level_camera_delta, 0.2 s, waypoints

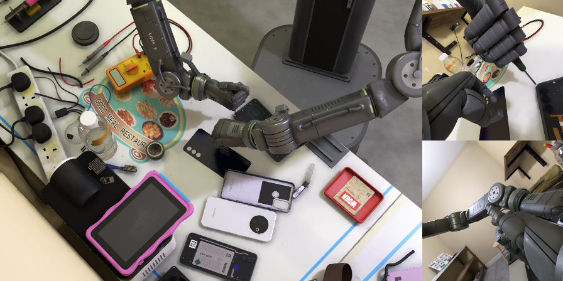R 64 1247 668, 94 -7 34, 33 -16 -93, 0, tips 59 78 67, 19 36 49, 5 34 43, -10 33 39, -23 30 41. L -9 1342 573, -20 98 7, 92 21 -33, 6, tips 13 -26 104, 13 -53 105, 6 -37 63, -8 -34 55, -18 -33 50. Base. Camera 1380, -3 92 39, 100 3 0

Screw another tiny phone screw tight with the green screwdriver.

R500504500500500501500t495503500i500502498m499503500r500502500l500501499 L500500499500500500501t500500500i500501500m500500500r500500500l500499499 B500500500
